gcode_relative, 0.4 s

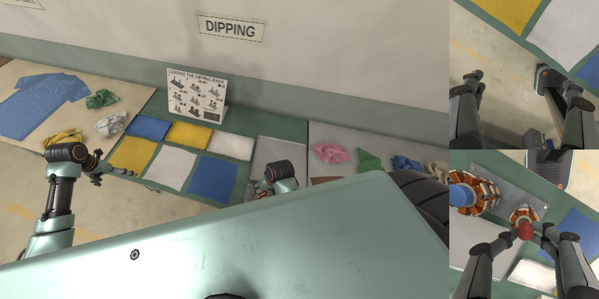R 245 -235 168, 0 0 -100, -1 100 0, 17, tips 0 -17 146, 12 18 147, -12 16 147. L 430 402 233, 0 0 -100, 0 -100 0, 126, tips 0 75 145, 12 -74 147, -12 -74 147. Base. Camera 115 -14 874, 47 -11 -88, -23 -97 0

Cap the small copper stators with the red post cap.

T1 G91 G1 X-0.5 Y-0.5 Z-1.7 A0.0 B0.0 C0.0 S1.8
T2 G91 G1 X0.3 Y0.0 Z-0.1
